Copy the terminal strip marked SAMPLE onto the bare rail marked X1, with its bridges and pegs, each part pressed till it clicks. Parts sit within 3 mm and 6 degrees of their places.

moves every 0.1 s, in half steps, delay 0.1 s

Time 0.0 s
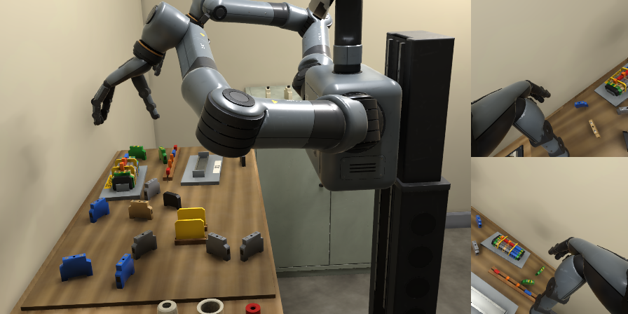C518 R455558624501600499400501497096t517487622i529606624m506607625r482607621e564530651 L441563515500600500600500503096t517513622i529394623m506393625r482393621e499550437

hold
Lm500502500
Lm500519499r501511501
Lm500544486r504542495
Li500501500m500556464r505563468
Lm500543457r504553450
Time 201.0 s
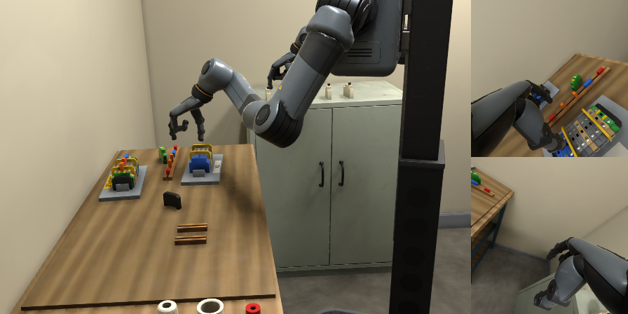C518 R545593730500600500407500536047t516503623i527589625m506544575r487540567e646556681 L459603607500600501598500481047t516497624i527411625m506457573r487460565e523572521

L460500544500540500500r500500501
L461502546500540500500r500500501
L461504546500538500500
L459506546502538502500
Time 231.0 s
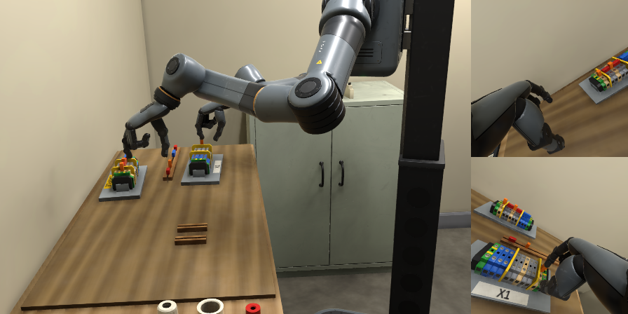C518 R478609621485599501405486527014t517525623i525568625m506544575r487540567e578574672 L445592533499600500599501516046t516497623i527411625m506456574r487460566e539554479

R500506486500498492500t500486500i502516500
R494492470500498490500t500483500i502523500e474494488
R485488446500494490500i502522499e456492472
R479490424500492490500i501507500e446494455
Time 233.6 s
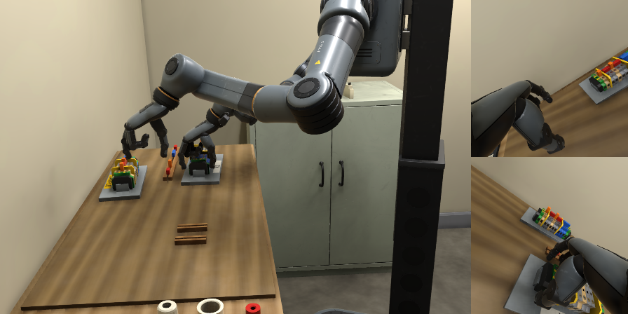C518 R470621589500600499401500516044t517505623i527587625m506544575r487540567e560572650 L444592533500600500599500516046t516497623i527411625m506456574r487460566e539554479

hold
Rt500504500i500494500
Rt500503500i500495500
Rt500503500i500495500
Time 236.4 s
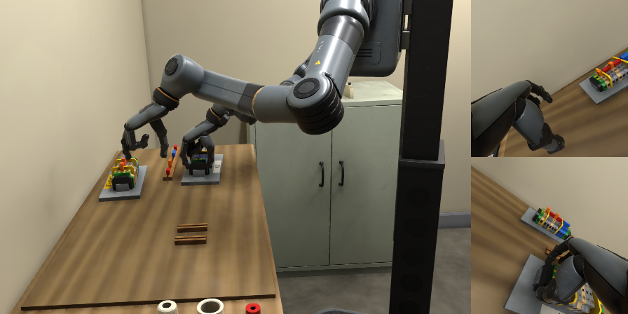C518 R470620589500600499401500516031t517513624i526575625m506545564r487542557e560572650 L444592533500600500599500516046t516497623i527411625m506456574r487460566e539554479

hold
R500494502
R500492502
R500494502
hold
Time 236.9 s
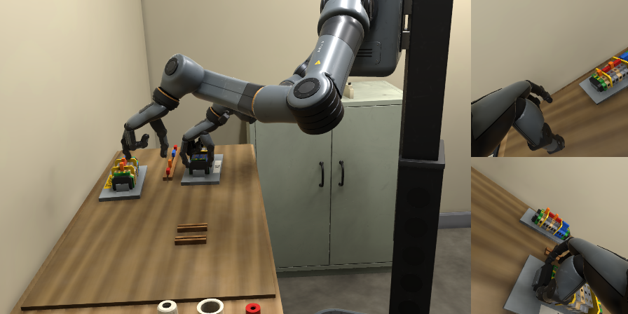C518 R470619589500600499401500516031t517513624i526575625m506545564r487542557e560572650 L444592533500600500599500516046t516497623i527411625m506456574r487460566e539554479

hold
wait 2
R502484500t502527495i498474493
R502468498t503539489i497464486
R500458498t504540488i497463485r500501500
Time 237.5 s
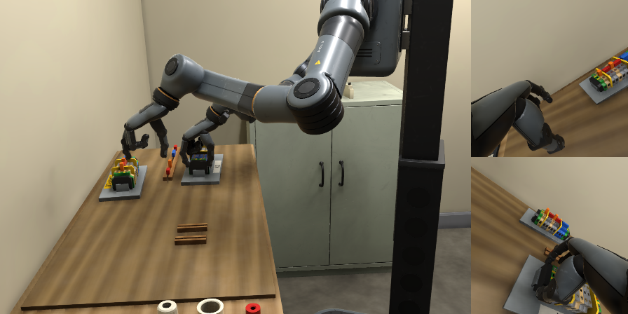C518 R471617589500600499401500516030t517513624i526574625m506545564r487542557e560572650 L444592533500600500599500516046t516497623i527411625m506456574r487460566e539554479

R500456498t505541488i497462485
R500462496502498498500e486488502
R500472494
R500484498t508537490i497464486m500500499r500500499
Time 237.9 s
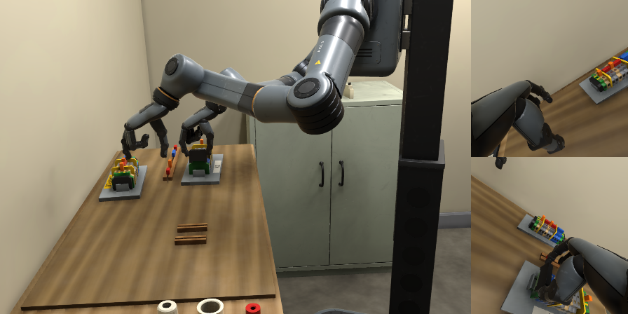C518 R470609588500600500401500515029t513515623i526574625m506545564r486543557e557570650 L444592533500600500599500516046t516497623i527411625m506456574r487460566e539554479

Rt509529494i497471491
Rt509522496i498478494m500500498r500501498
Rt508519497i498480495m500500499r500500499
hold
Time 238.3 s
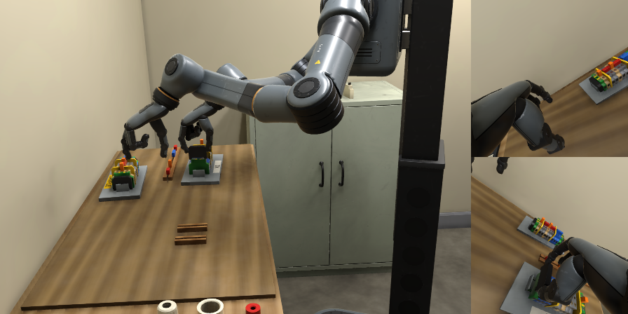C518 R471608588500600500401500515030t516513624i526575625m506545562r486543555e557570650 L444592533500600500599500516046t516497623i527411625m506456574r487460566e539554479

Rt504522497i498478495m500500501r500500501
R500500500502500500500t504529494i498473492r500500501
R500502498506500502500t504533493i497470490
R500504496512500506500t505536491i497466488
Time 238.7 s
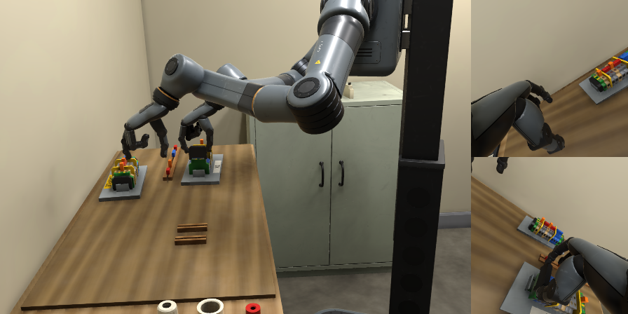C518 R470608588500600501401500515030t517513624i526574625m506545563r486543556e557570650 L444592533500600500599500516046t516497623i527411625m506456574r487460566e539554479

R500506494516500506500t506540489i497463486
R500506494518498506500t507541488i497462484
R500506494518498506500
R500506496518500508500
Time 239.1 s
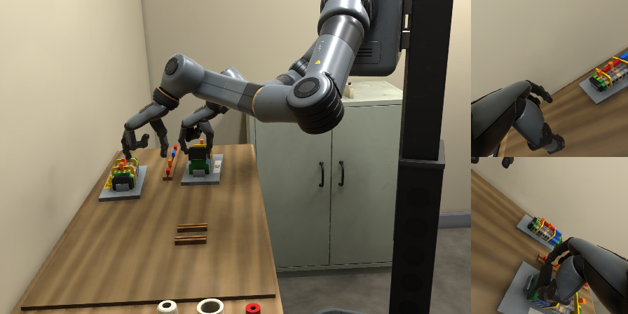C518 R470609587495599513401494514029t515514623i526574625m506545563r486543556e555569647 L444592533500600500599500516046t516497623i527411625m506456574r487460566e539554479

R502506496516500508500t507538489i497464486
R502508496516498506500t507530493i498471490m500500499r500500499
R500512498514498504500t506522496i498478494
R500518502510500504500t506520497i498480495
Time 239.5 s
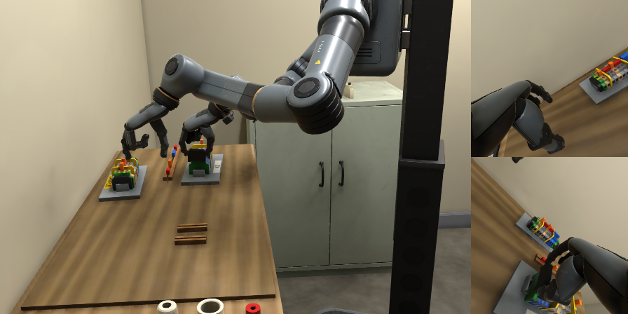C518 R470610586490596525402487512030t516513623i526574625m506545563r486543556e554568645 L444592533500600500599500516046t516497623i527411625m506456574r487460566e539554479

R500524504i498481495
R500530506t503521497m500500501r500500501
R500526506t503525496i498477494
R500522504t503529494i498473492
